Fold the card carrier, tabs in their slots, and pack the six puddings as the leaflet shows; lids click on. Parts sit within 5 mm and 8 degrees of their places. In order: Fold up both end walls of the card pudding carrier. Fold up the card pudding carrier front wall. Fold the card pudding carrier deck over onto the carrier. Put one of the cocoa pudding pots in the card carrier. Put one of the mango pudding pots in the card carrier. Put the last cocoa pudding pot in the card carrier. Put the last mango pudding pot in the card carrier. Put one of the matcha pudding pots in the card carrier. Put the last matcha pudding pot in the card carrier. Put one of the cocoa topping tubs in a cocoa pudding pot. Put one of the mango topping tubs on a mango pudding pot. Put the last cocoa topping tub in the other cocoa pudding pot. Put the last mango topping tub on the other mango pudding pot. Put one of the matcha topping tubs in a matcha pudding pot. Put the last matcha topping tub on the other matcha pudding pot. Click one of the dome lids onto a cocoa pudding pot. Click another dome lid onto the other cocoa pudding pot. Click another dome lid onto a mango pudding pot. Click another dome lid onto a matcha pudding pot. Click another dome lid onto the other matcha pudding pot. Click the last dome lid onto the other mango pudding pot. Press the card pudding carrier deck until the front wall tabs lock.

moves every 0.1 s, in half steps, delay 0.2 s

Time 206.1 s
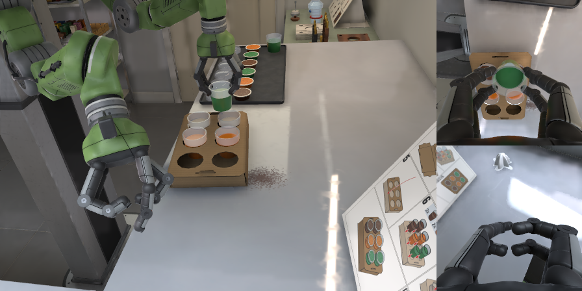C534 R462591340524571433406500466000t500500647i518511608m482511608r482489608e396567435 L490602462500600501599500489043t519530646i518471646m482471646r482530646e436562514

L442500377498498499500
L442500381
L445500389
L458500415
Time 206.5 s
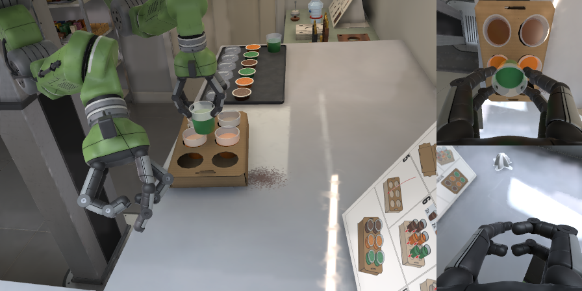C534 R462592340524571433406500466000t500500647i518511608m482511608r482489608e396567436 L479603437500600501600500490043t519530646i518471646m482471646r482530646e437560500

L473498444496498500500
L486496474
hold
hold
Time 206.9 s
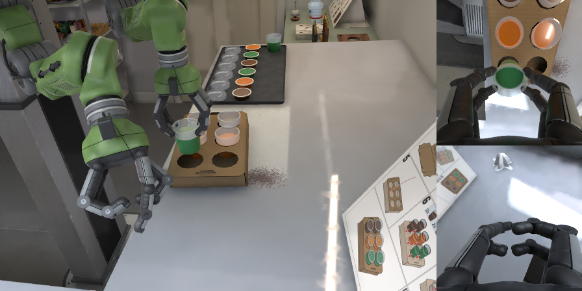C534 R462592339524571434406500466000t500500647i518511608m482511608r482489608e396567436 L471603420500600501600500491043t519530646i518471646m482471646r482530646e437557488

hold
hold
hold
L499500502t499485496i501523493m501522493r501478494
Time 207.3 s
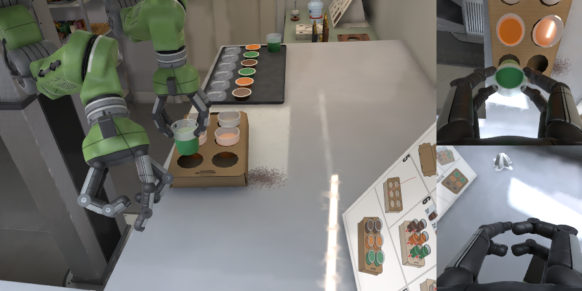C534 R462591340524571433406500466000t500500647i518511608m482511608r482489608e396567436 L471603420500600500600500491043t519530646i518471646m482471646r482530646e436557488

Li501523493m501522493r501478494
Li501523493m501522493r501478494
Li501523493m501522493r501478494
L498498504i501523493m501522493r501478494
Li501523493m501522493r501478494
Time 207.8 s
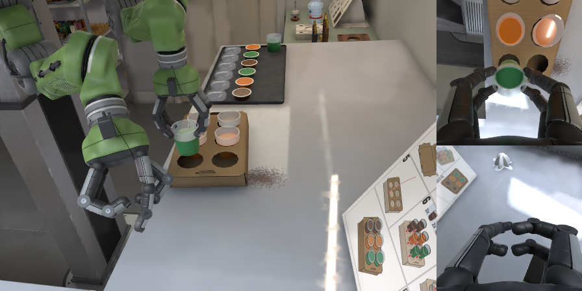C534 R462591340524571434406500466000t500500647i518511608m482511608r482489608e396567436 L471603420500600500600500491043t519530646i518471646m482471646r482530646e436557488

L499506502i501523493m501522493r501478494
L499522502i501523493m501522493r501478494
L499540502i501523493m501522493r501478494
L499552502500500500500i501523493m501522493r501478494
L498556504i501523493m501522493r501478494
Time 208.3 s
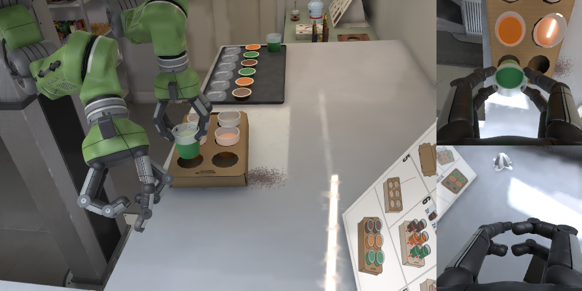C534 R462592340524571434406500466000t500500647i518511608m482511608r482489608e396567436 L471607420500600500600500491043t519530646i518471646m482471646r482530646e436557488

L498554504i501523493m501522493r501478494
L499542502i501523493m501522493r501478494
L498528504i501523493m501522493r501478494
L498514504t500492498i501512497m501511497r501488497
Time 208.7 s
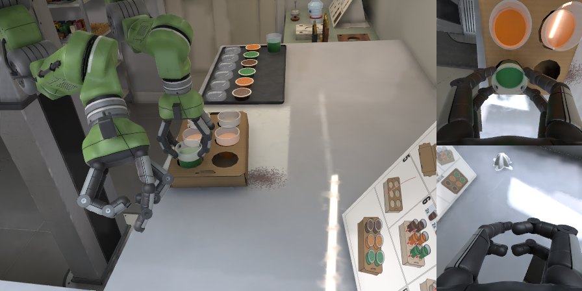C534 R462592339524571434406500466000t500500647i518511608m482511608r482489608e396567436 L472617420500600500600500491043t519530646i518471646m482471646r482530646e436560489

Lt499500500i500501500m500501500r500499500
L499500502t500501500i500499500m500499500r500501500
Lt500502500i500499500m500499500r500501500
Lt500502500i500498500m500498500r500502500
Lt500502500i500498500m500498500r500502500
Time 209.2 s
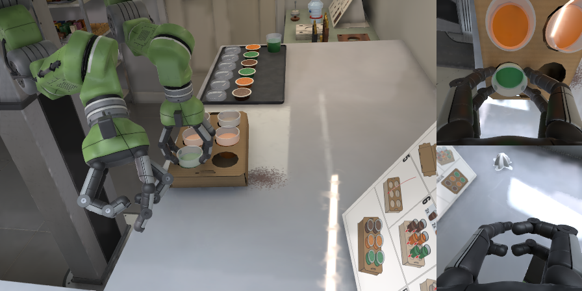C534 R462591340524571434406500466000t500500647i518511608m482511608r482489608e396567436 L472621420500600500600500491047t519532646i518469646m482469646r482532646e436561489

Lt500507500i500492500m500492500r500507500
Lt500506500i500492500
Li500495500
hold
hold
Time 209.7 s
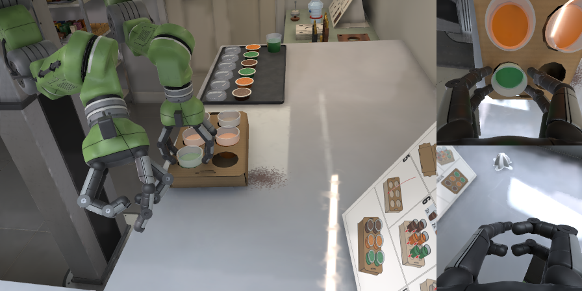C534 R462592339524571434406500466000t500500647i518511608m482511608r482489608e396567436 L472621420500600500600500491061t519538646i518462647m482462646r482538646e436561489

hold
L497480503
L499462506t500501500i500499500m500499500r500501500
L506454520500494500500
L515460544501486498500
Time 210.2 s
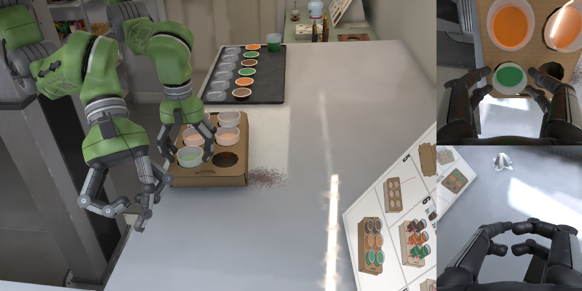C534 R462592339524571434406500466000t500500647i518511608m482511608r482489608e396567436 L472620420500600500600500491062t519539646i518461646m482461646r482539646e436561489

L528476579499474497500
L539490608497462497500
L544498624497458497500
L545498628500456496500
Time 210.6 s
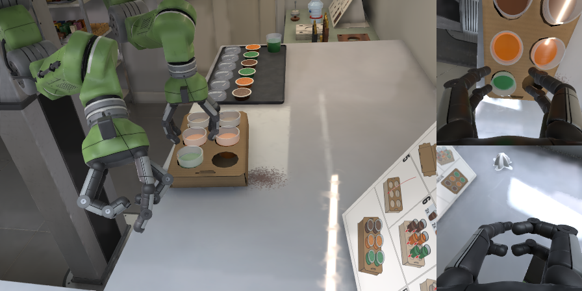C534 R462592339524571434406500466000t500500647i518511608m482511608r482489608e396567436 L475612429501600499600499501063t519540646i518460646m482460646r482539646e435563495

L545498628500456496500
L545498626500456496500
L545500626500456496500
L545500626500458496500
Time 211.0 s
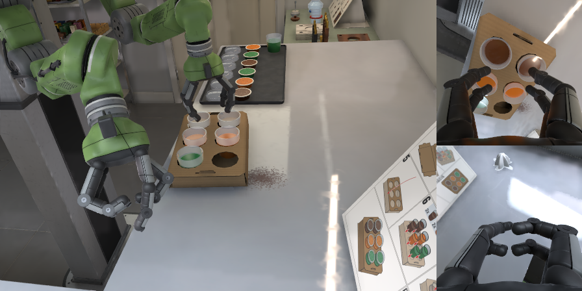C534 R462591340524571434406500466000t500500647i518511608m482511608r482489608e396567436 L485612457505600497594496535063t519540646i518460646m482460646r482540646e432569512

L547498627500456496500
L547498627500456496500
L545498626500456496500
L545500628500456496500
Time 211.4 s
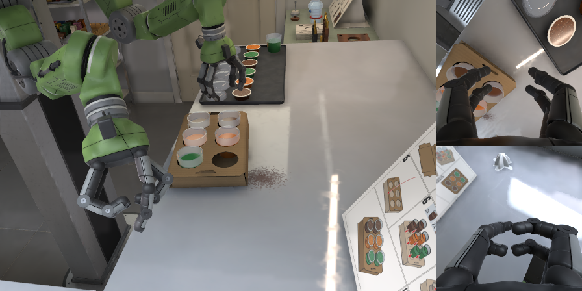C534 R462591340524571434406500466000t500500647i518511608m482511608r482489608e396567436 L495611483509600498579495562063t519540646i518460646m482460646r482540646e428572523

L545498626500456496500
L545498626500456496500
L547498627500456496500
L547498627500456496500
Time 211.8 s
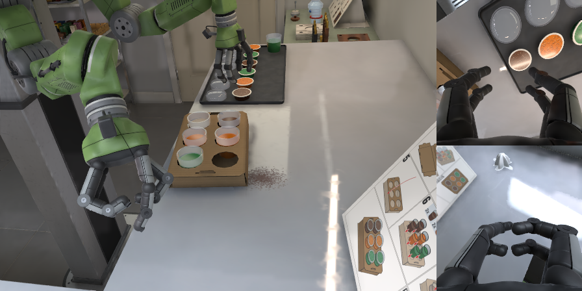C534 R462591340524571434406500466000t500500647i518511608m482511608r482489608e396567436 L505611509512599499556494583063t519540646i518460646m482460646r482540646e427573529

L545498626500456496500
L545498626500456496500
L545498626500456496500
L547498627501456494500
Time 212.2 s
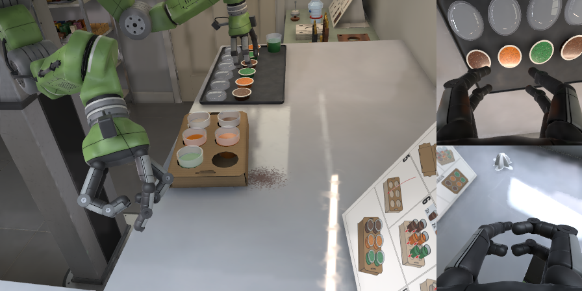C534 R462591340524571434406500466000t500500647i518511608m482511608r482489608e396567436 L514611535514599501528495596063t519540646i518460646m482460646r482540646e431572533

L545498626501456494500
L545496626500456496500
L545496626498456495500
L545496626498456495500
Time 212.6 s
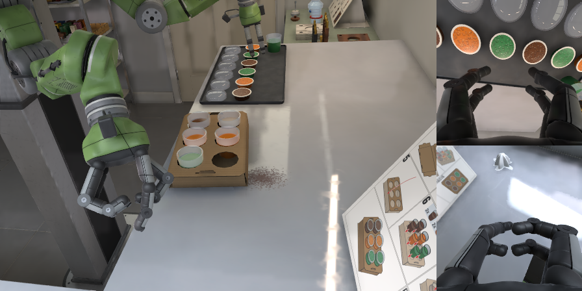C534 R462591340524571434406500466000t500500647i518511608m482511608r482489608e396567436 L524610560516599505497496600063t519540646i518460646m482460646r482540646e441571539

L545496626501456494500
L545494626501456494500
L545496622501458494500
L542496614498460495500
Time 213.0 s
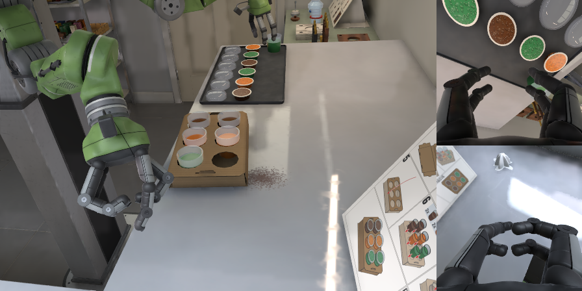C534 R462591340524571433406500466000t500500647i518511608m482511608r482489608e396567436 L533610583516598507470498595063t519540646i518460646m482460646r482540646e453565549

L532494589500470496500
L519494559502480496500
L507496527502488496500
hold
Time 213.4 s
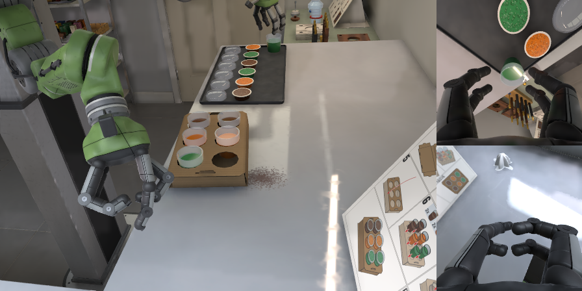C534 R462591340524571433406500466000t500500647i518511608m482511608r482489608e396567436 L542610607516598511445500583063t519540646i518460646m482460646r482540646e464555562

L498496499
hold
hold
hold
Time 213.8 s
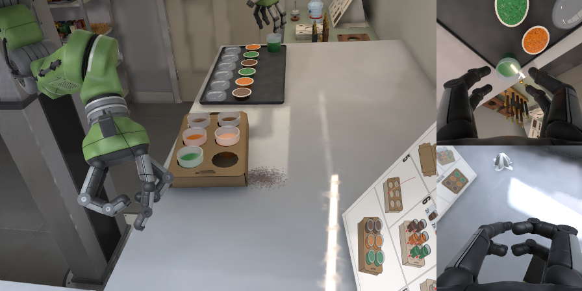C534 R462591340524571433406500466000t500500647i518511608m482511608r482489608e396567436 L542609610517598512442500581063t519540646i518460646m482460646r482540646e465553563

L505512502
L509524504
L509534504
L507538503
L504536502
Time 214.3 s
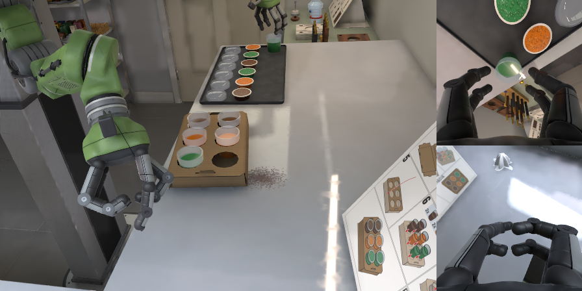C534 R462591340524571433406500466000t500500647i518511608m482511608r482489608e396567436 L544612610517598512442500581063t519540646i518460646m482460646r482540646e466553564

L500528500
L496516498
hold
hold
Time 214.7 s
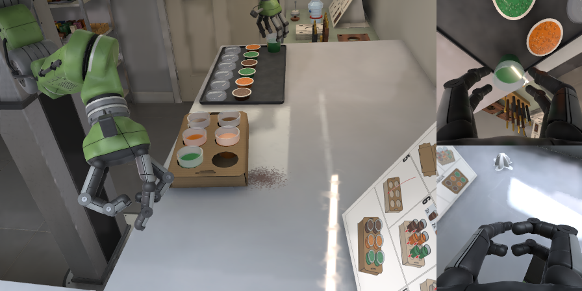C534 R462591340524571433406500466000t500500647i518511608m482511608r482489608e396567436 L545620611517598512442500581063t519540646i518460646m482460646r482540646e468551565

L498496499t500497500i500503500m500503500r500497500
Lt500492500i500508500m500508500r500492500
Lt500488500i500512500m500512500r500488500
L498498499t500492500i500508500m500508500r500492500
